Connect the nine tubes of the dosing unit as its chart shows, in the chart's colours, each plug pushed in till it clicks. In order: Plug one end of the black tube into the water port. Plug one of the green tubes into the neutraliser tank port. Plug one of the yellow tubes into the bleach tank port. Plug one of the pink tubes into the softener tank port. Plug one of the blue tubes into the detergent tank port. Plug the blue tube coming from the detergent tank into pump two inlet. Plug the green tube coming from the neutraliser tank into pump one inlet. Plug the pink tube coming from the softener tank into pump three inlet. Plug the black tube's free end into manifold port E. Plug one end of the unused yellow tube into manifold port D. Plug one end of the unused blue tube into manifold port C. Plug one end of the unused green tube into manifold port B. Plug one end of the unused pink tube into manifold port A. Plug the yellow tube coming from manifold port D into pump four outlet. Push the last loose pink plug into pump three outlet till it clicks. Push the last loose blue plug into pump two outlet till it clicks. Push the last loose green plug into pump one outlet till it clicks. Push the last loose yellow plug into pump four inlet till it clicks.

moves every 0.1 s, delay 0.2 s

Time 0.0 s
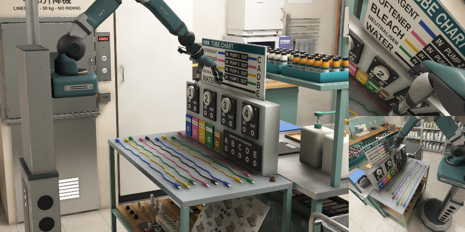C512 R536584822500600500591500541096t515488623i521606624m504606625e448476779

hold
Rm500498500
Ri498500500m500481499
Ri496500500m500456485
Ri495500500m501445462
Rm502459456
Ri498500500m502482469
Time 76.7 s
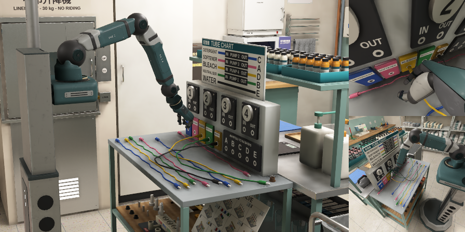C512 R509644865481580557591536480011t515529624i515565625m507544574e457517808

R495497527489468485500
R495497527489468484500
R495497528489468484500
R494498528490469484500
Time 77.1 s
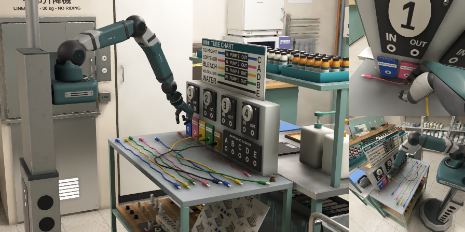C512 R507643875478592533596515521011t515529624i515565625m507544574e454520812

R493499527490469483500
R493502528490470484500
R493508530491473485500
R493519530493479488500
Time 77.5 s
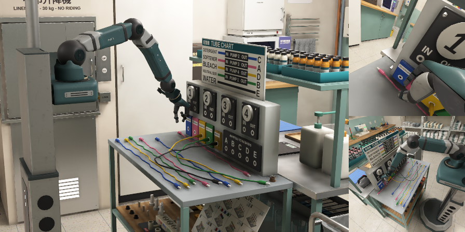C512 R505643886491599511579500561011t515529624i515565625m507544574e451524817

R494526528496485492500
R495525521498492496500
R497518514500497499500
R498509507
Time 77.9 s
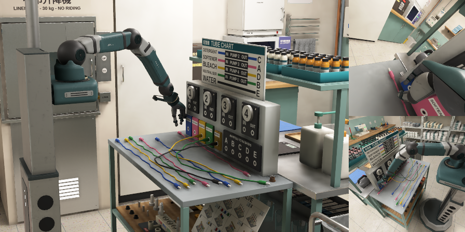C512 R503652897502600503563497578011t515529624i515565625m507544574e448537822

hold
R499500500
hold
Ri500501500
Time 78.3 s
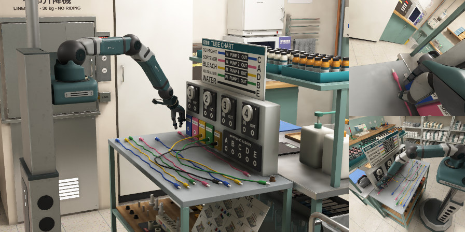C512 R502654898502600503562496578011t515529624i515565625m507544574e448541823

Rt515506500i499512501m499500502
Rt539523492i499536498m498511532
Rt549542476i506562484m496555551
Rt535555461i508558477m497599528
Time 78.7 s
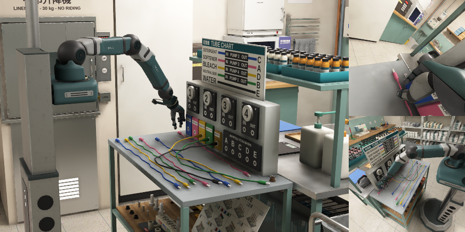C512 R502654898502600503562496578012t543541622i515589626m505546595e448541823

Rt503556456i510540476m499597494
Rt493535470i507519485m501566474
R508495508501500499500t489516488i504505496m499536482
R510495509t493503500i502496504m498523489
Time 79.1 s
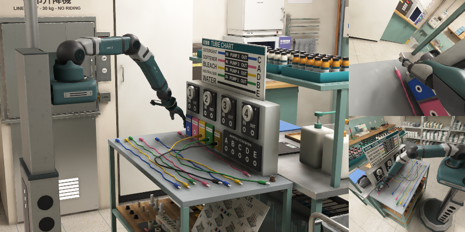C512 R500656896501600502562497578012t564599577i525640601m507611629e447540823

Rt494493510i502487511m498485499
R509495508t488486516i503482514m498440477
Rt481480516i502478514m498436444
Rt480485509m498457440
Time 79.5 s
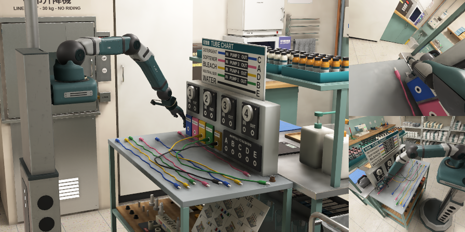C512 R501655898503600504562495578000t554595585i528629610m507582627e448540823

Rt485492504m500488462
Rt494495501i500494503m501499487
Rt498497501m501501494
R500502500
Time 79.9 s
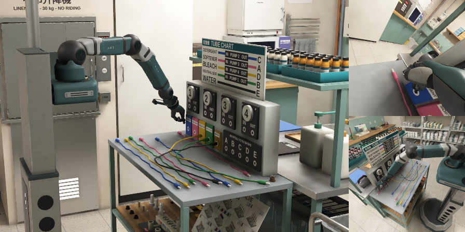C512 R503654898502600504562496578000t534581594i529613620m505539568e448541823

R499509500
R499517500t499499500
R499524500500499500500
R499525500
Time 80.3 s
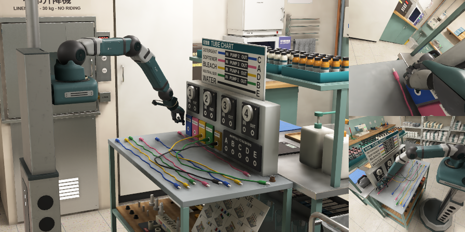C512 R502659898502600504562496578000t533578594i529610621m506540564e448544823

R499521499
R499515499500500500500
R497509498
R493507497500499500500
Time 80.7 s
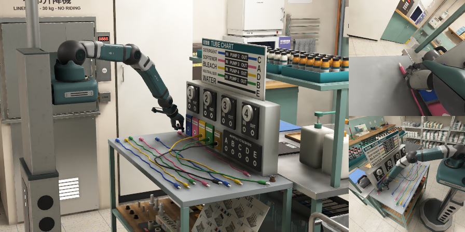C512 R502667898502600503562496579000t532578594i529610621m506540564e447553822

R489503495
R486501494500499500500
R485500493500499500500
R485500493500498500500
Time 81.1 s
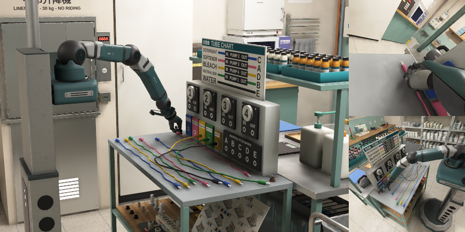C512 R498668896503600503561496579000t532578594i529611621m506540564e447551823

R485500493
R486499494
R489495495500499500500
R492489497
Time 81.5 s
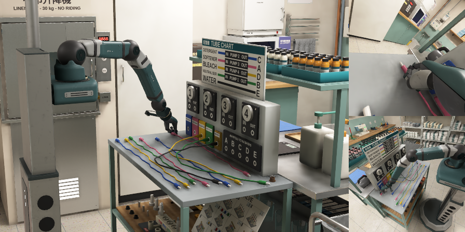C512 R492668893503600504559495580000t532578594i529610621m506540564e446546824

R497481499
R500476500
R501476501
R501480501
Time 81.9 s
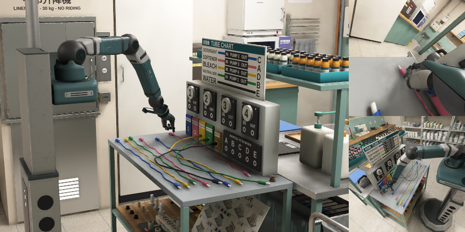C512 R490661893503600504559495581000t532578594i529610621m506540564e445538824

R501489500
R501496500
hold
hold
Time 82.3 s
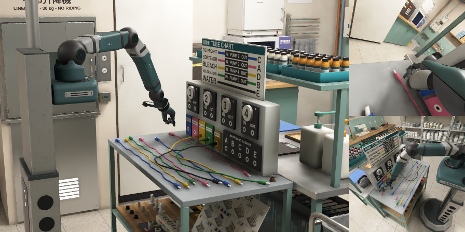C512 R490656893503600504559495581000t532578594i529610621m506540564e445533824

hold
Rt500493508i498499501
Rt497472525i493498502m500501503
Rt490441531i489497502m500502507
Rt486424521i490496502m501501507
Rt486437505i494497501m501501506
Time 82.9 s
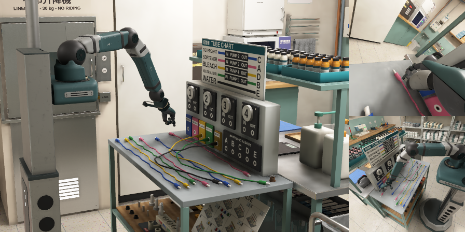C512 R490656893503600504559495581000t531563611i524610622m506541566e445533824

Rt491462496i497498500m500502504
hold
Ri499500500
hold
